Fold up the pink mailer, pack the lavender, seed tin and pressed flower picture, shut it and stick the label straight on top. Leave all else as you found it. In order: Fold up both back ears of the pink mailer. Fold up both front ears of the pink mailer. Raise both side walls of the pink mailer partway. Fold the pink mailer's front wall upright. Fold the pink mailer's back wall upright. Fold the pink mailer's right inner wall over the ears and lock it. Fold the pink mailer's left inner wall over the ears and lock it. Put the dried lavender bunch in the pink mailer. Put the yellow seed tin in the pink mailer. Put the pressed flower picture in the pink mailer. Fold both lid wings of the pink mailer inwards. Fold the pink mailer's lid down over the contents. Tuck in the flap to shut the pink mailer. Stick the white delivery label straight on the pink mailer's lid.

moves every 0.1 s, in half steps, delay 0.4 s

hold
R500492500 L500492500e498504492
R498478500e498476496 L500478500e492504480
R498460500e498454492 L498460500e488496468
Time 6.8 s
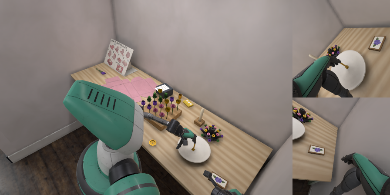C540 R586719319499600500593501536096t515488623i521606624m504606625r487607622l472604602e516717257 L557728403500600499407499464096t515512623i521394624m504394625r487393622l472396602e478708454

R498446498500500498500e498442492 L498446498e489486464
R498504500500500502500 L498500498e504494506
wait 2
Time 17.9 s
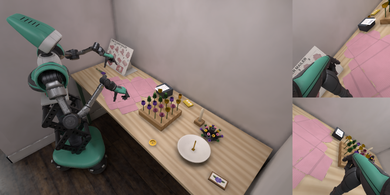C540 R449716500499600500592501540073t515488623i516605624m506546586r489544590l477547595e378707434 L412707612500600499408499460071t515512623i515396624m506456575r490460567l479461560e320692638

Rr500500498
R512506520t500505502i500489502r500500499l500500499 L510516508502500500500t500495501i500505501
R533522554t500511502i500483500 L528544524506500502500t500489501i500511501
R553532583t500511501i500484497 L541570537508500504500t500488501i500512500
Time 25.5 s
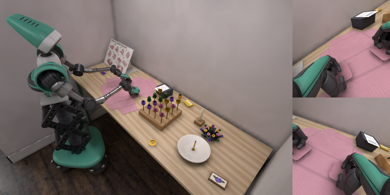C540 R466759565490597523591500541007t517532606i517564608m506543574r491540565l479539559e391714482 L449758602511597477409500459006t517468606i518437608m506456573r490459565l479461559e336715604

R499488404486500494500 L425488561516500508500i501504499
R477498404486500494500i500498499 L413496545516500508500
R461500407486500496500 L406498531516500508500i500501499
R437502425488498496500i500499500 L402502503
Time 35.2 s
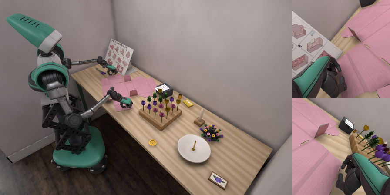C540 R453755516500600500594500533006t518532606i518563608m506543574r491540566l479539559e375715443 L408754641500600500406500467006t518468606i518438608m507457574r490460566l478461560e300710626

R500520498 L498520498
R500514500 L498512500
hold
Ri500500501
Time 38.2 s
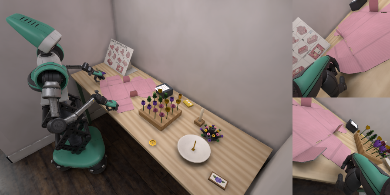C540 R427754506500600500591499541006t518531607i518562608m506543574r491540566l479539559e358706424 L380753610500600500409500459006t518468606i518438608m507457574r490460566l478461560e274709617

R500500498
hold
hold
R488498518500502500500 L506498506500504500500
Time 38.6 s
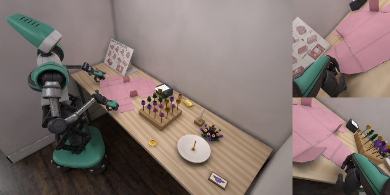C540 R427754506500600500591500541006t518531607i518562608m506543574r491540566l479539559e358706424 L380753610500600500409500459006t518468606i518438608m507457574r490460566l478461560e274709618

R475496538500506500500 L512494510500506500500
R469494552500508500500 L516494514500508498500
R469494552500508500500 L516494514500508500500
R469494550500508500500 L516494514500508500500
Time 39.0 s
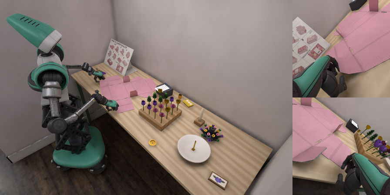C540 R427754506500600500591500541006t518531607i518563608m506543574r491540566l479539559e358706424 L380754610500600500409500459006t518468606i518438608m507457574r490460566l478461560e274709617

R471492548500506500500 L516492510500506500500
R477486542500504500500 L512484496
R486478534 L510478480
R490476530 L510474470
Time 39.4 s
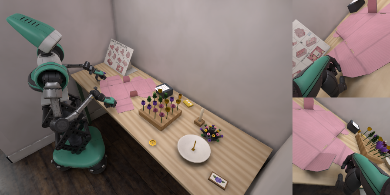C540 R421753516500600500593500536006t518531607i518562608m506543574r491540566l479539559e357713431 L383752613500600500407500464006t518468606i518438608m507457574r490460566l478461560e276709620

R490478530502500500500 L512478468498500500500
R486484532504500502500 L512484466496500498500
R488490530506500502500 L513492464494500498500
R498496514504496502500 L509498464496498498500i500500501
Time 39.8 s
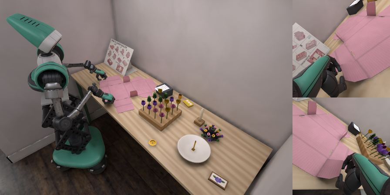C540 R417751524500600500594500534006t518531607i518562608m506543574r491540566l479539559e357718439 L385750612500600500406500466006t518468606i518438608m507457574r490460566l478461560e279709621

R508500494502494502500 L505500464496496500500
R516500482502494502500t499500500 L501502462498494500500
R514500478502494500500 L501504462498494500500
R514500478502492500500 L499504462498492500500
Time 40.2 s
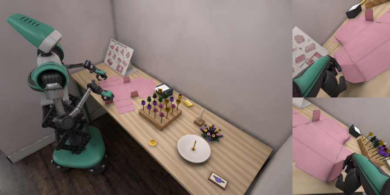C540 R414747531499600503594500534006t518532607i518562608m506543574r491540566l479539559e358721445 L388746604501600498406500466006t517468606i518438607m507457574r490460566l478461560e282712619

R512500482500492500500 L498504466
R510498490t501500500 L500504478500496500500
hold
L500502498
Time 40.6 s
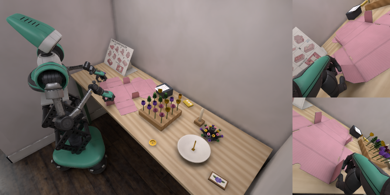C540 R417747527498600504592500538006t517532606i518563608m506543574r491540566l479539559e359719442 L388746597502600496408501462006t518468606i518438607m507457574r490460566l478461560e284715615

Li499499501
R498500500
hold
R496500506504500502500 L498504506500500502500
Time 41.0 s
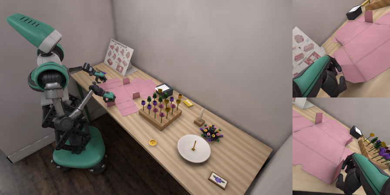C540 R419747525498600504591500541006t517532606i518562608m506543574r491540566l479539559e359718439 L388746594502600496409501459006t518468606i518438608m507457574r490460566l478461560e285718612

R492502520510502504500 L496506520502502502500
R488504530514502506500 L494508530506502502500
R486504534514502506500t501500500 L491506536506502504500
R485508536516502508500e492510512 L494504528504502502500i500500499
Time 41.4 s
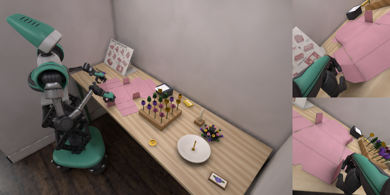C540 R419747525498600504591500541006t517532606i518562608m506543574r491540566l479539559e359717439 L388746594502600496409501459006t517468606i518438608m507457574r490460566l478461560e285718612

R483518538520502508500e488508510
R483528538518500508500 L500500502502500500500e502496508
R483536536512500504500
R488542530506500502500 Li500501500
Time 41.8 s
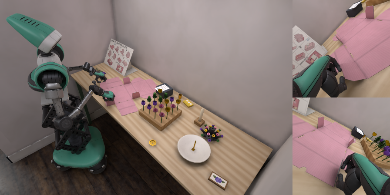C540 R416748532494599513592500539006t517532606i518562608m506543574r491540566l479539559e357719441 L387748600500600499408500460006t517468606i518437609m507457574r490460566l478461560e284716614

R490548522
R494542514t499500500
R498526506
R500516502i500500501
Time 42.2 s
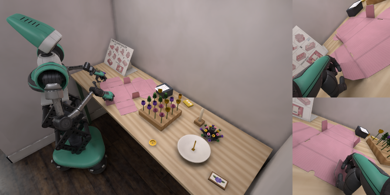C540 R413754540490597523592500539006t518532606i518562608m506543574r491540566l479539559e355721444 L387748600500600500408500461006t517468606i518437608m507457574r490460566l478461560e283715616

hold
Rt500499502
Ri500500502
hold
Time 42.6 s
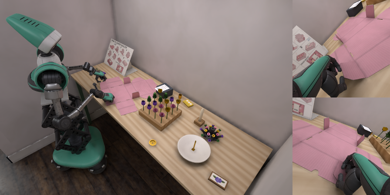C540 R412759542490596524592499539005t518532605i518562607m506543574r491540566l479539559e353722446 L386747600500600500408500461006t517468606i518438608m507457574r490460566l478461560e283715616

Rt500499503
Li500499500
Ri499501502 L506502504
R498516500
Ri499502502
Rt499498503
hold
L504500498
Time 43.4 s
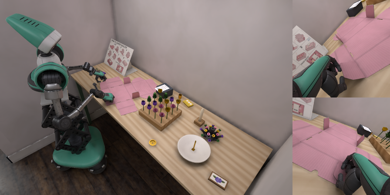C540 R412759542490596524592499539005t518532606i518561607m506543574r491540566l479539559e353722446 L386748600500600500408500461006t517468606i518438608m507457574r490460566l478461560e283715616

L514500484498502500500
L528498466494502498500
R500514500i499502502 L533500448486502496500i500500501
R500514500t500497504 L531510440482502496500
L527526438476500494500i498495507
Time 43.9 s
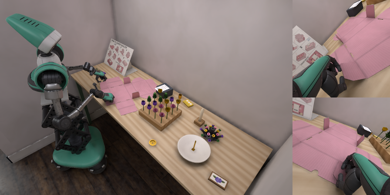C540 R412759542490596524592499539005t517532606i518561607m506543574r491540566l479539559e353722446 L387748600500600500408500461006t517468606i518438607m507457574r490460566l478461560e284715616

R500514500 L527520446476500490500
Rt500496503i499503502 L521528452478500492500
R500512500 L521536458482500494500i500500499
Rt501496503 L516548466490500496500
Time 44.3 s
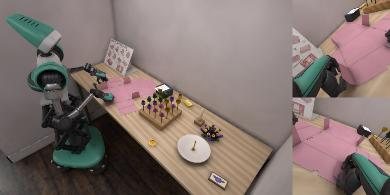C540 R412759542490596524592499539005t517533606i518562608m506543574r491540566l479539559e353722446 L392747590504600491408500462006t517468606i518439607m507457574r490460566l478461560e288718612

L512552476
L506538486
hold
Rt501496503
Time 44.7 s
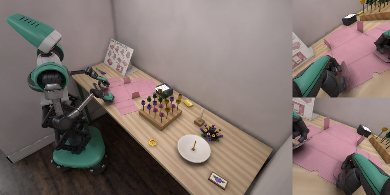C540 R412759542490597524592499539005t517532606i518562608m506543574r491540566l479539559e353722446 L397753580509597477408499461006t518468606i518438608m507457574r490460566l478461560e289722606

Ri499503502
hold
Lt500500501
R500508498 L500502502
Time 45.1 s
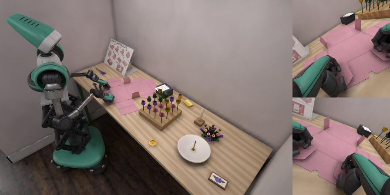C540 R412759542490597524592499539005t517532606i518562608m506543574r491540566l479539559e353722446 L398759578510597476408500461006t517468606i518438607m507457574r490460566l478461560e289723603

R510482480496500500500 L494474516502500502500
R525452458494500498500t501495503 L488442534506500504500
R535438438492500496500t500498501i500500499 L477434558510500504500
R537448425488500494500t500502498i501498498 L469450574514500504500
R545466421484500494500t499503497 L471472588514500506500
R555482421484500494500t499503498 L483486596514500506500
R569494427484500494500 L497496600514500508500
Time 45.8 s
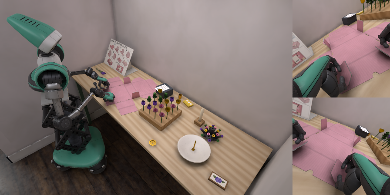C540 R415753537491597522592500539010t518528609i517565610m506543574r491540566l479539559e354721444 L396751582509597479408500461006t517468607i518438608m507457574r490460566l478461560e288722605

R577500435484500494500 L507500600516500508500e507472544
R585502445488500494500 L519504598512500506500
R591506453492500496500 L527508596508500502500
R595510455494502498500 L531510594506500502500
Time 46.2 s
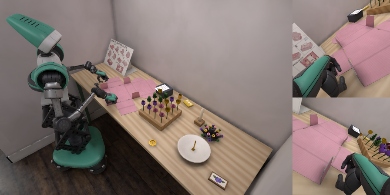C540 R425747520495599512592500539007t517531607i518563608m506543574r491540566l479539559e359715434 L391747601505599488408500461006t517468607i518438608m507457574r490460566l478461560e285716614

R595510457494502498500 L533510594506500502500
R595510457494500496500 L533510594506498502500
R591508461494500496500 L531510590506498502500
R560504473 L519506560
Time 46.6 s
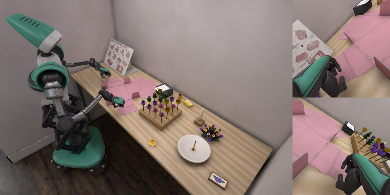C540 R440748510498600505592500539006t517531607i518563608m506543574r491540566l479539559e366710431 L395747618502600495408500462006t517468607i518438608m507457574r490460566l478461560e287711622

R524502488 L508502526
hold
L498498498502500498500
hold
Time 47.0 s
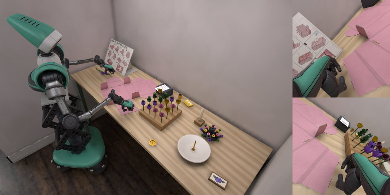C540 R461750500499600500592501539006t517531607i518563608m506543574r491540566l479539559e375708433 L402750640500600499408499461006t517468607i518438608m507457574r490460566l478461560e294709626

R500500502
hold
hold
hold
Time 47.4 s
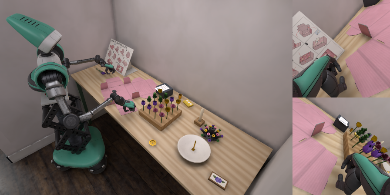C540 R462751499500600500592500539006t517531607i518563608m506543574r491540566l479539559e376708434 L403750641500600500408500461006t517468607i518438608m507457574r490460566l478461560e296709627

R500500500 L498498498
hold
hold
hold
R498526502 L500528502
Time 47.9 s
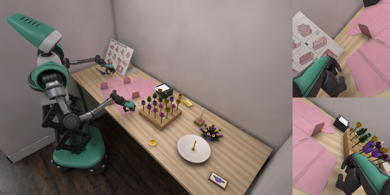C540 R462751499500600500592500539006t517531607i518563608m506543574r491540566l479539559e376708434 L403750641500600500408500461006t517468607i518438608m507457574r490460566l478461560e295709627

R498550502 L500550502500502500500
R496550502 L500550500
R498530500 L500530500
R498518500 L500520500
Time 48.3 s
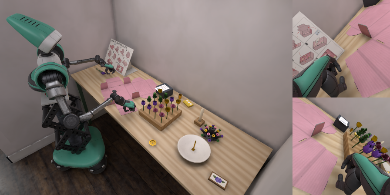C540 R462751500500600500592500539006t517531607i518563608m506543574r491540566l479539559e376708434 L403750641500600500408500461006t517468607i518438608m507457574r490460566l478461560e295709627

R500516502 L500516498
R498510508 L502508492
R494502514 L506504486
R492498518 L508500482
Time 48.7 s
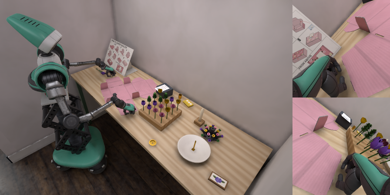C540 R462760500500600500592500539006t517531607i518563608m506543574r491540566l479539559e375710435 L403759641500600500408500462006t517468607i518438608m507457574r490460566l478461560e295710625

R492496518500502500500 L508496482
R494486514 L504484486
R494474510i500499500 L504472488
R492466514i500498499 L506464486t502500499
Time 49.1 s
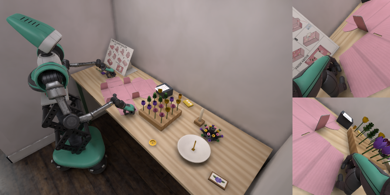C540 R461761502500600500592500539006t517531607i518563608m506543574r491540566l479539559e374711436 L403761639500600500408500462006t517468607i518438608m507457574r490460566l478461560e296711624

R492464518 L508464482i500501499
R490464524 L510464476
R486466530i500497499 L512466468t502500500
R481470536 L515468462t503500500
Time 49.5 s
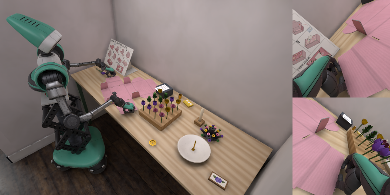C540 R460758503500600499593500538007t517532607i517564609m506543574r491540566l479539559e375711437 L404757638500600501408500461006t516468607i518437608m507457574r490460566l478461560e296712624

R479476540 L517474458
R477482544 L519482454
R479490542i500497500 L519490454t503500501
R484500530 L512500468i500501501
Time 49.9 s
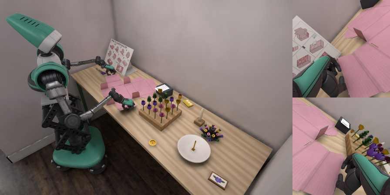C540 R459750507501600500593499537006t517532607i518563608m506543574r491540566l479539559e376711438 L405749635501600501408501461006t516468606i518437607m507457574r490460566l478461560e298711625

R498494506i500501500 L504494494t499500500
R506500480504498502500 L490500518496500498500
R517506460508498502500 L481506538492500496500
R521512452512500504500 L477512550488500496500t499500500
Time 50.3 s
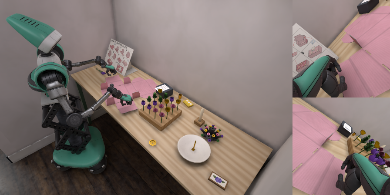C540 R456746514500600500593500538005t517532607i518561608m506543574r491540566l479539559e378712441 L409745626500600500408500462006t519468606i518438607m507457574r490460566l478461560e302712623

R521518452512500506500 L479518550488500496500
R521526456512500506500 L481526544488500494500
R517532464512500504500 L483532536488500494500
R508522478508500502500e492494486 L490524522
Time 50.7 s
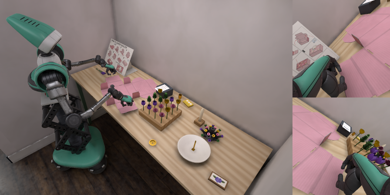C540 R457746510499600504592500539006t517532607i518562608m506543574r491540566l479539559e377711439 L407746631502600496408500462006t518468606i518438608m507457574r490460566l478461560e300712624

hold
hold
hold
R504518498504500502500 L498518502494498498500
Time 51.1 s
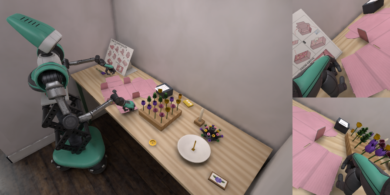C540 R461751503495599511592500539006t517532607i518562608m506543574r491540566l479539559e375710435 L404750638505599489408500462006t518468606i518438608m507457574r490460566l478461560e294710625

R508534496508500504500 L498534504490498498500
R506544498510500504500 L498544502490500496500
R502538502508500502500 L502538498492500496500
R496520512506500502500 L504520486
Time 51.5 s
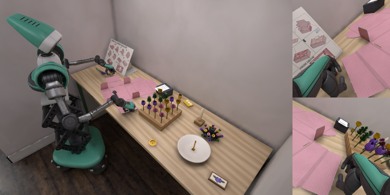C540 R461752502495599513592500539006t517532607i518562608m506543574r491540566l479539559e374709434 L403752639506599488408500462006t518468606i518438608m507457574r490460566l478461560e294710625

R490496522 L508496478
R488474524 L510476474
R488466522 L510464476
R488464526 L512464472i500499500
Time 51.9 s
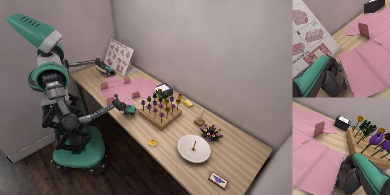C540 R462761502492598518592500539006t517532607i518562608m506543574r491540566l479539559e373711435 L403760639508598481408500461006t518468606i518438608m507457574r490460566l478461560e294711624

R486468532496498500500t501500499i500499500 L512468470502502502500
R483478538492498498500 L517478462508502504500
R481490542486500494500 L519488458514500506500
R477504546486500494500t501500500 L521504452514500506500i500501500
